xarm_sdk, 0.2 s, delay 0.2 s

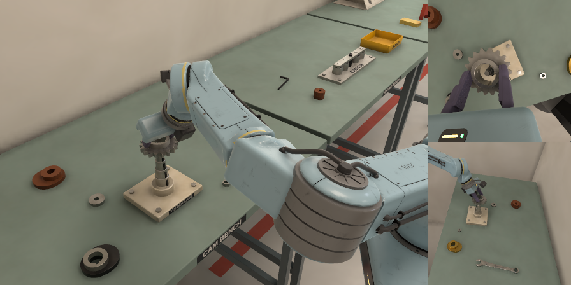R 609 -44 161, 40 -41 -82, -71 -70 1, 45. Camera 394 638 639, 14 -80 -58, -99 -17 0
arm.set_servo_cartesian([609.0, -43.6, 161.2, 179.6, -35.0, -45.2])
arm.set_gripper_position(532)

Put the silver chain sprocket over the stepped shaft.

arm.set_servo_cartesian([609.0, -42.8, 102.3, 179.8, -35.1, -45.3])
arm.set_gripper_position(419)
